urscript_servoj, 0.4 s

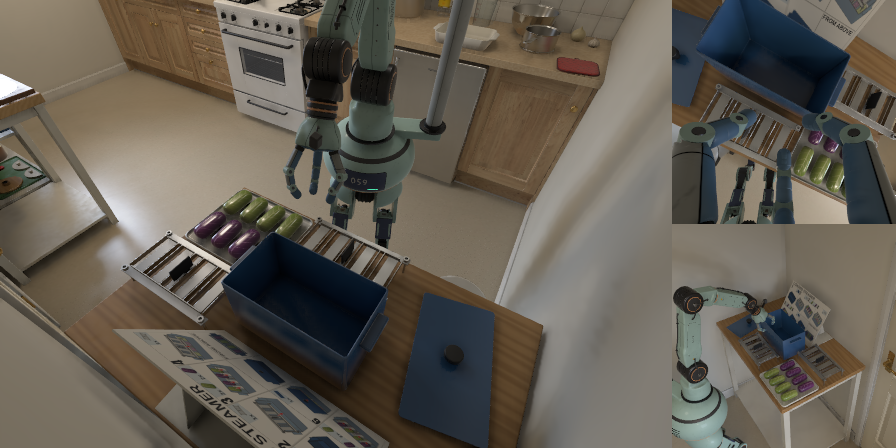R joints 11 1 117 5 29 100, 481 -89 275, 46 -7 -89, -38 -92 -13, 56, tips 0 -44 147, 28 16 147, -28 16 147. Torso joints 303. Base. Camera 1013 41 750, -68 -10 -72, -15 99 0
servoj([0.1979, 0.0149, 2.0483, 0.0854, 0.5002, 1.7375])
rq_move(155)
set_thumb([0.000, -0.044, 0.147])
set_index([0.028, 0.016, 0.147])
set_middle([-0.028, 0.016, 0.147])
set_torso([0.303])
set_base([0.000, 0.000, 0.0000])

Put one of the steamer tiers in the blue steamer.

servoj([0.0738, 0.1902, 2.0260, -0.0215, 0.5580, 1.9332])
rq_move(202)
set_thumb([0.000, -0.024, 0.147])
set_index([0.018, 0.010, 0.147])
set_middle([-0.018, 0.010, 0.147])
